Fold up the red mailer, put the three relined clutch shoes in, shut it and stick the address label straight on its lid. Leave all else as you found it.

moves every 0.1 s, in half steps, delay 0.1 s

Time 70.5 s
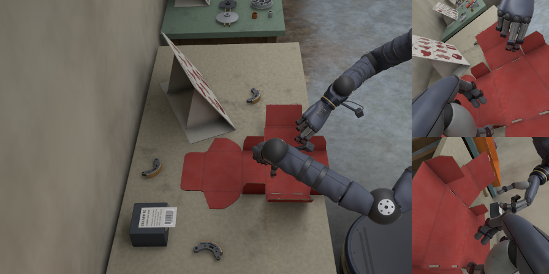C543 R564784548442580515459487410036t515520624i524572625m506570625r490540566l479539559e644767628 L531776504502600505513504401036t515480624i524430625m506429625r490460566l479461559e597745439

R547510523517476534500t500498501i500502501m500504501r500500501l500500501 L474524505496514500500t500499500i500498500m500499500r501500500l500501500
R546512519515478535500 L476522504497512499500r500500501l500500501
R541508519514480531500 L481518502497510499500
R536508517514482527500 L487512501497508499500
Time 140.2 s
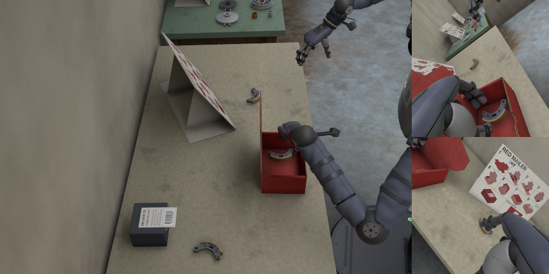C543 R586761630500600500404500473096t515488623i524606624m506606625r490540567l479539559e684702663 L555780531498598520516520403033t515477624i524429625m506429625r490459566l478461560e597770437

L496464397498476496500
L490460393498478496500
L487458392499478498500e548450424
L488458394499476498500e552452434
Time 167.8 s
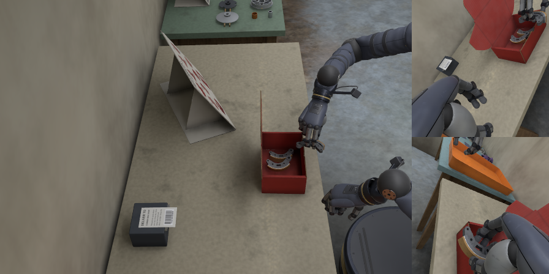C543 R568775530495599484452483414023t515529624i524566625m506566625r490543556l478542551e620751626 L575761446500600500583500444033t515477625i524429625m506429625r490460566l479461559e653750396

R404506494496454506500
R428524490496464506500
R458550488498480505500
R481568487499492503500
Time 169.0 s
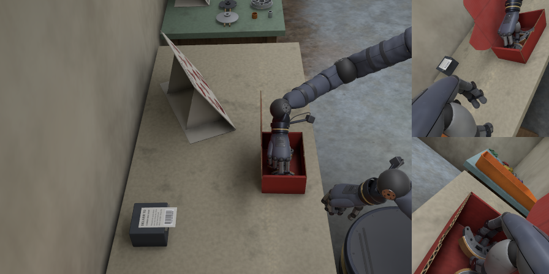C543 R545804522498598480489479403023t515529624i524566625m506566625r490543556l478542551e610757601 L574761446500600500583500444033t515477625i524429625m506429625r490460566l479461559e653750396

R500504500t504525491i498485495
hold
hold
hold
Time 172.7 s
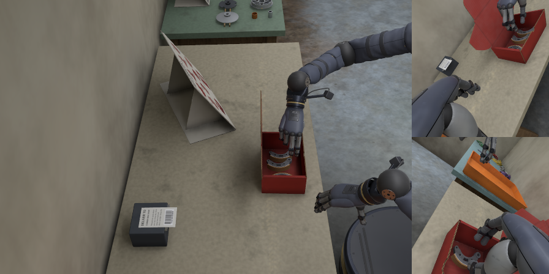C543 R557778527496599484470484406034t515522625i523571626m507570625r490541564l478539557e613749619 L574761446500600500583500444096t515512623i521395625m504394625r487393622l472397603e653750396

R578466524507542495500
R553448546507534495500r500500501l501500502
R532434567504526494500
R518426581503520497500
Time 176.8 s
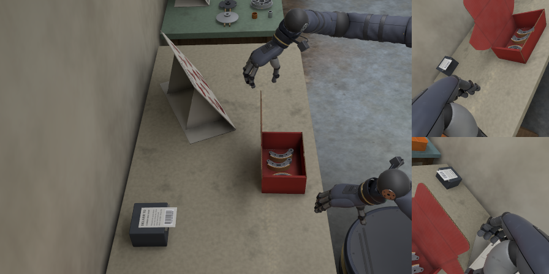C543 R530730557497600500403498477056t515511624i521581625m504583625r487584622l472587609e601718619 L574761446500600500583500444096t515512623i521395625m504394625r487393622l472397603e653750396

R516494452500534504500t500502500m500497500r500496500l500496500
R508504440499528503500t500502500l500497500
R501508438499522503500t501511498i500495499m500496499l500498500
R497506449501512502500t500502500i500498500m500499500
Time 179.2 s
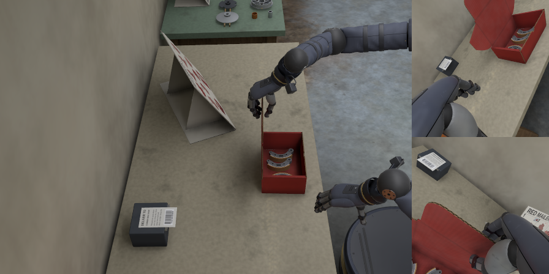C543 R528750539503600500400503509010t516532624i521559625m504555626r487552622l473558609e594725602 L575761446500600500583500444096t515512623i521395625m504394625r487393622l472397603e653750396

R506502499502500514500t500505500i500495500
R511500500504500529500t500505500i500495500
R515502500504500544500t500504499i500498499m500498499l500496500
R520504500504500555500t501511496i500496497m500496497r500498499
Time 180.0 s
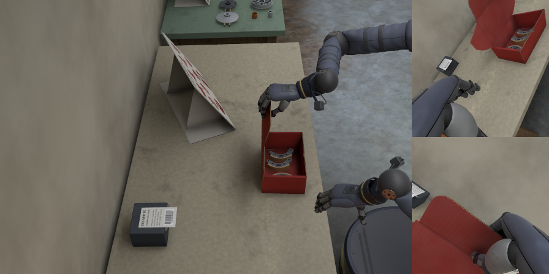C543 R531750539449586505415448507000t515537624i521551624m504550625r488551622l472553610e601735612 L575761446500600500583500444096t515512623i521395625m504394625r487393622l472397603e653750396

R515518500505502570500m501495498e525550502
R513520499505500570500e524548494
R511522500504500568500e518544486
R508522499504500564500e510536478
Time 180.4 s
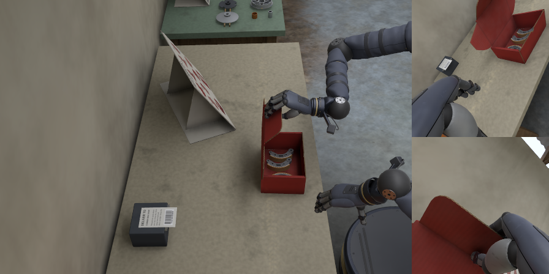C543 R534751539414550508451413503000t515537624i521551624m504550625r488551621l472553610e606744614 L575761446500600500583500444096t515512623i521395625m504394625r487393622l472397603e653750396

R506522499503502556500e505532472
R504520500502500549500e502526471
R502518499501500543500
R500514500500500535500
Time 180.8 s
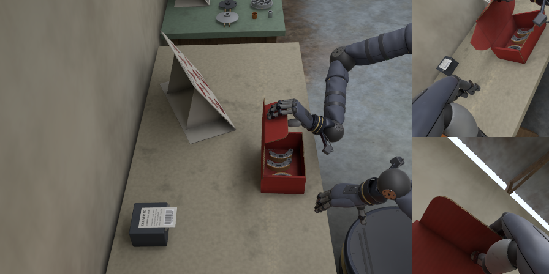C543 R535753539401510509490401500000t515537624i521551624m504550625r488551622l472553610e608750609 L575761446500600500583500444096t515512623i521395625m504394625r487393622l472397603e653750396

R500512500501500526500
R500510500499500518500
R498506501t502519492r500496498l502495498
hold
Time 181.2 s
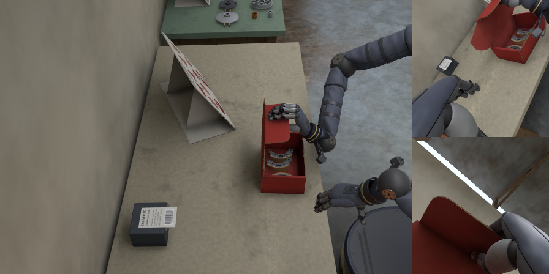C543 R536755539401490509510400498000t515537624i521551624m504551625r488551622l472553610e608753605 L575761446500600500583500444096t515512623i521395625m504394625r487393622l472397603e653750396

hold
R500500500500500500500
hold
hold
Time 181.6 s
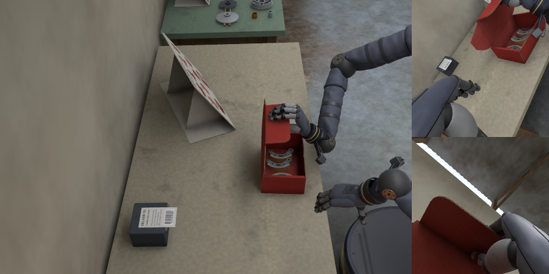C543 R536755539401489508510401497000t515537624i521551624m504550625r487551621l472552610e608753605 L575761446500600500583500444096t515512623i521395625m504394625r487393622l472397603e653750396

hold
R500500500500500500500
hold
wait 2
Rt502513495i499496498m500496498r501498499l502497499 L494500507499508503500t500495501i500505501m500505500r500505500l500504502
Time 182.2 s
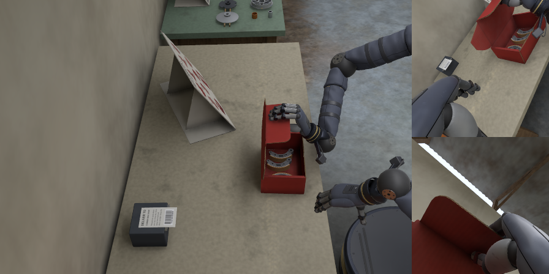C543 R537755539401490508510401496000t515537624i521551624m504550625r487551621l472552610e608753605 L575761446500600500583500444096t515512623i521395625m504394625r487393622l472397603e653750396

R500500500497500499500t500504499i500499500m500499500r500499500l500499500 L487498515498518505500t500488502i500512501m500512500r500512500l500510505
R498498501495500493500t500499500i500501500m500501500r500501500l500501500 L477496523495530509500t500487501m500512500r500511500l500510505
R498496501493500484500t500498500i500502500m500502500r500502500l500502500 L471494533493542514500t500488500i500507499m500512500r500511500l500511503
R503488501493500470500t500497500i500504500m500504500r500504500l500503500 L465492539492550517500t500490500i500507499m500512500r500511500l500511502
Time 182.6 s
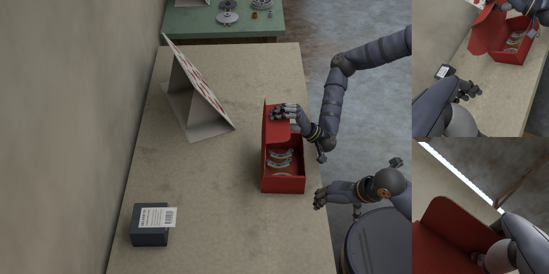C543 R536754539401492509508400498001t515536624i521552624m504551626r487551622l472553610e608753606 L572760449496600498575501434081t515501625i521407626m504404625r487404622l472406608e650749396

R509478500494500457500t500496500i500505500m500505500r500504500l500503500 L460492544492554517500t500489500i500510500m500512500r500511500l500513500
R515468500495500448500t500488500i500514501m500514500r500517500l500518499e499476533 L461492546492556517500t500488500i500511500m500512500r500511500l500510500
R521460497495500443500t500485500i500517501m500518500r500514500l501524498e494470527 L463492545492556517500t500490500i500511500m500511500r500512500l500504500
R527450497495500443500t500490500l501516498e490468517 L462492543492556517500t500492500i500506500m500505500r500505500l500502500
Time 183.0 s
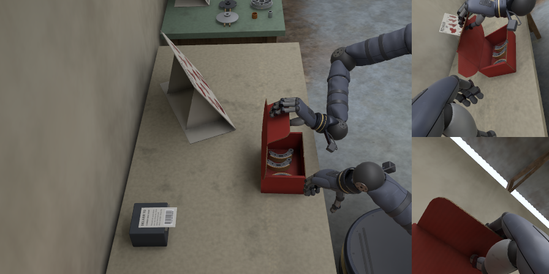C543 R538751539403522509478403502014t515530624i521559624m504558626r487559622l472561610e609750612 L563759458483599496543503410054t515488625i521418626m504419625r487417622l472422609e637748399

R530444498495500443500t500496500i500507500r500507500l501506499e484466509 L462492543492556517500t500498500i500506500m500504500r500505500
R535438500497498443500l500499500e479460503 L462494543490556517500t500497500
R539438505498494446500e477454503 L462494543490558517500t500495499i500504499m500503499
R537448514503484453500 L461492541492558517500t500498500i500501500m500501500
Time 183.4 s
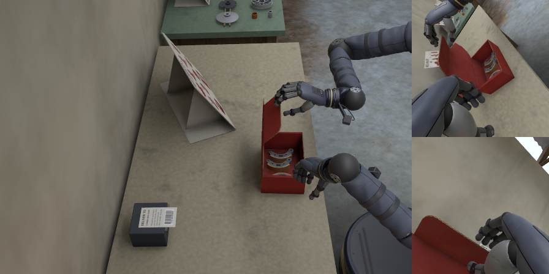C543 R545741538421561507439421505038t515520624i521572625m504572626r487572622l473577609e606742614 L555757467470596499503500400040t515481625i521427626m504427625r487425622l472424609e623749407

R530466528507472462500 L461492541492558517500
R519484544511460471500 L459492542490556517500i500499500m500499500
R513498553514452476500 L460492544490556517500
R510502557514446478500 L462492543492556517500
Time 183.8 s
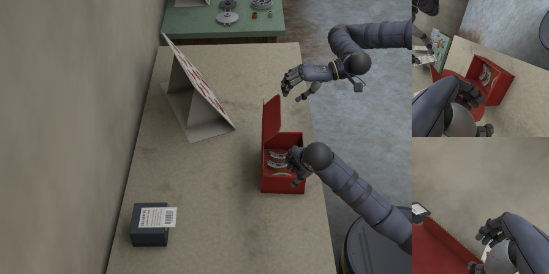C543 R552734543441581498420441487038t515520624i521573625m504573626r487573622l473576609e608733625 L545756476460591508461491408037t515479625i521427626m504427625r487426622l472424609e609747417

R507504556513444479500 L461492541492556517500
R507504556512444477500 L460494539490556517500e449462549
R505502557514444476500 L460494539490556517500e453452542
R505502557512444477500 L461492537492552517500e458450538
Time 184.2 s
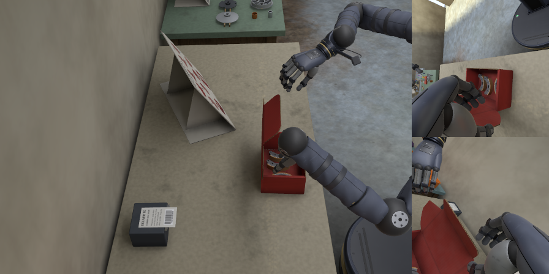C543 R555734555458590487425457449038t515520624i521573625m504573626r487573622l473576609e625722645 L537754486455587520429479433037t515479625i521427625m504427625r487426622l472424609e598741428

R503504556512444477500 L464492533493546514500e463450536
R504504553513446479500 L474496525494536511500e473462529
R503504551513446481500 L483498516497524508500
R499510546512448484500 L492500508
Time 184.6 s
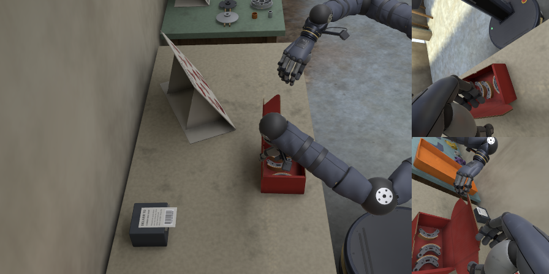C543 R557735567479596483446474419038t515520624i521573625m504573626r487573622l473576609e631715650 L529752493455584530414468461037t515479625i521427625m504427625r487426622l472424609e590731436

R488518542512450488500
R471530533512454497500 L499498498500500500500
R454542525511458506500
R452544515510460513500 L500500500
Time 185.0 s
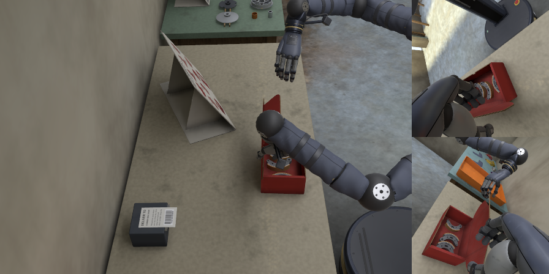C543 R554739576492599487478485404038t515520624i521573625m504573626r487573622l473576609e625716646 L528752494455583532412466466037t515479625i521427625m504427625r487426622l472424609e589730438

R457536506511458519500
R469524498511454526500
R480514494512450527500
R483510492512448527500
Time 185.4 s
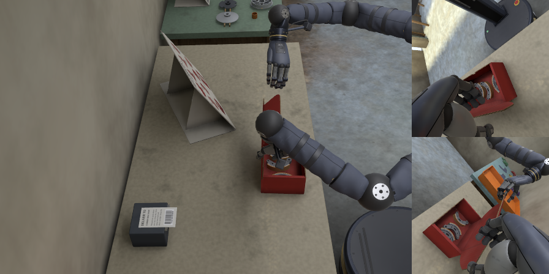C543 R545747578483598490511492401038t515520624i521573625m504573626r487573622l473576609e616719638 L528752494455583532412466466037t515479625i521427625m504427625r487426622l472424609e589730438

R483510492512448527500
R484510494512448527500e480490480
R486510493512448527500
R486510493512448527500
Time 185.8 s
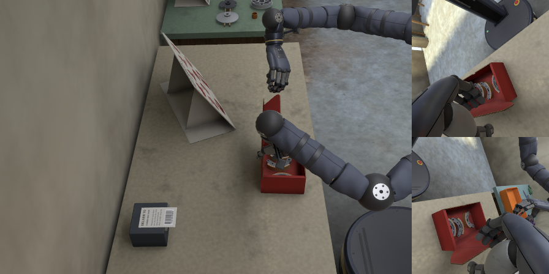C543 R541749576467594489548506412038t515520624i521573625m504573626r487573622l473576609e610719633 L528752494455583532412466466037t515479625i521427625m504427625r487426622l472424609e589730438

R484512494511450526500
R485512496510452524500
R487512495510456522500
R489508496505468517500
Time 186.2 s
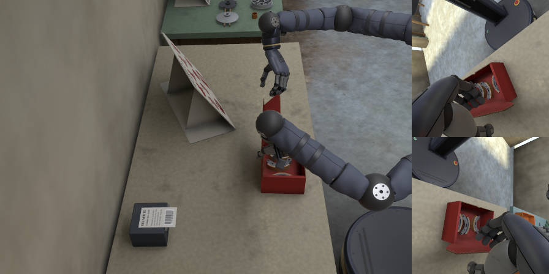C543 R537751575455587482573525437038t515520624i521573625m504573626r487573622l473576609e607718628 L528752494455583532412466466037t515479625i521427625m504427625r487426622l472424609e589730438

R493506499505480511500
R498502501502490505500
R500500500
hold
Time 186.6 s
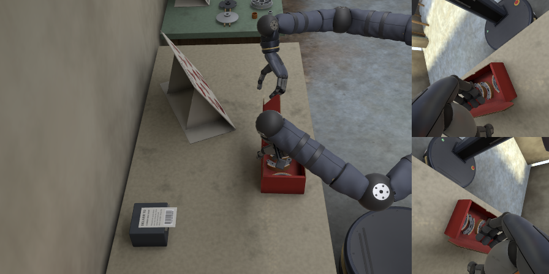C543 R535752574451584476581534451038t515520624i521573625m504573626r487573622l473576609e605719627 L528752494455583532412466466037t515479625i521427625m504427625r487426622l472424609e589730438

hold
R500514496501500502500t500505500i500496500m500494499r500495500l499494500 L499514503499504503500t500494500i500504500m500504500r500506500l500505500
R501528493 L496528506
R500540489501500502500t500505500i500496500m500495500r500495500l500494500 L496542511501504502500t500494499i500505500m500504500r500506500l500505500
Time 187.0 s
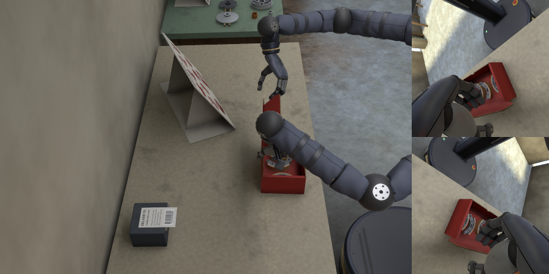C543 R535754573450583477580535452033t515522624i521571625m504569625r487571622l472572609e606719627 L528754495455583532412465467032t515476625i521429625m504429625r487429622l472427609e589730438

R497546488t500504500i500496500m500496500r500495500l500495500 L497546512t500495499i500505500m500504500r500506500l500505500
R497544488t500504500i500496500m500496500r500495500l500495500 L499542512500500500500t500496500i500504500m500504500r500506500l500505500
R498532490t500504500i500496500m500495500r500495500l500496500e498506496 L500532509i500505500m500504500r500506499l500505500
R499518494t500504500i500496500m500495500r500495500l500495500e499502498 L501520506t500497500i500505500m500504500r500506499l500505500
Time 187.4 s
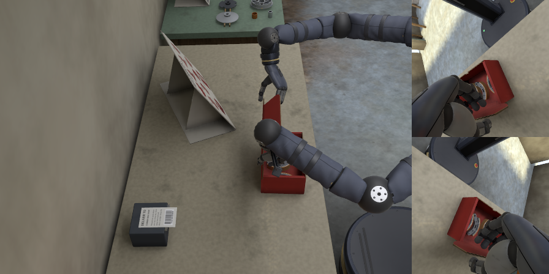C543 R534763571450583477580535452022t515528624i521566625m504564625r487564622l472566609e606724626 L527763497455583533412465468021t515470624i521435625m504434625r487437622l472433609e590734439

R498506496t500504500i500496500m500495500r500495500l500496500 L502508504t500496500i500505500m500504500r500506500l501505500
R501502497t500504500i500496500m500495500r500495500l500496500 Lt500496500i500505500m500504500l501505500
Rt500504500i500496500m500495500r500495500l500496500 Lt499496500i500505500m500504500r500505500l500505500
Rt500505500i500496500m500495500r500495500l500496500 L500500500t499501500i500505500m500504500r500500499l500505500
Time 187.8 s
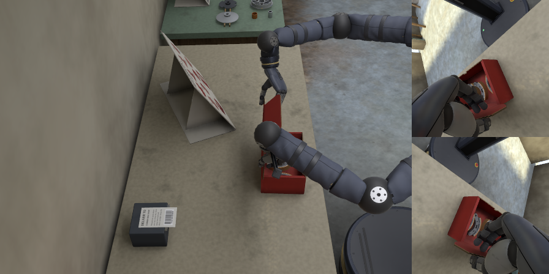C543 R534765570450583477580535452012t515532624i521561625m504557625r487558622l472561609e606724625 L527765498455583533412465468012t515467625i521441625m504439625r487443622l473440609e590735440

R500502500t500499500i500496500m500495500r500494500l500496500 Li500505500m500504500r500500499l500505500
R504502500497504499500i500496500m500498500r500499499l500496500 L503502501502494499500i500505500m500505500l500505500
R506504499496510500500i500495500m500500499l500496500 L507502501504488498500i500505500m500505500
R512502497491520500500i500495500m500501500 L513502501507480497500m500505500
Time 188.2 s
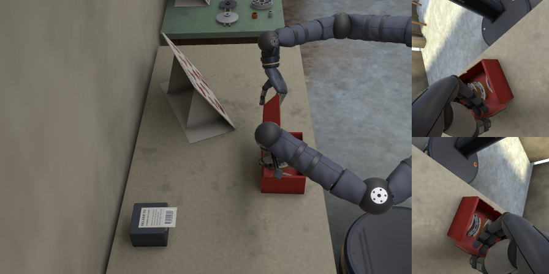C543 R535765570449583477579534450009t514530625i521556625m504553626r487555622l472555609e606724626 L528765498454583533413465465008t515469625i521447626m504445625r487443621l472446609e590736439

R518502492488528499500t501503500m500499500l500497500 L519502503512472497500t501496499i500502499m500499500r500499500
R524502490485534500500t501509498i500498499m500498500l500497500 L524502505514466498500t501489497i500504498m500500499r501500500
R525502487484538503500t502515496i499497498m500496499r501499500 L527502508517462499500t502483495i499506497m500502498r500501500l500502499
R525502482483540505500t502519494i499495497m500496498l501499500 L527502512518460501500t502481494i499505497m500504498
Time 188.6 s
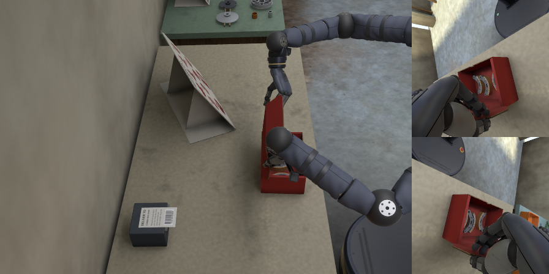C543 R538766569445581481566529431005t515532624i521551625m504553625r487556621l472553609e611727631 L532766499449581529422471445003t514468624i521453624m504446625r488443621l472446610e595741434

R523502479483542505500m501495498r501498499l501498499 L527502517518460501500
R520502476483542505500i500495498m501493497l501498499e537508530 L526502519519460503500t503482494i500506497m500503499r500501500
R516502476484540507500l500499500 L523502523518460505500
R514504476485542511500i500494498 L519504524517458508500r500501500
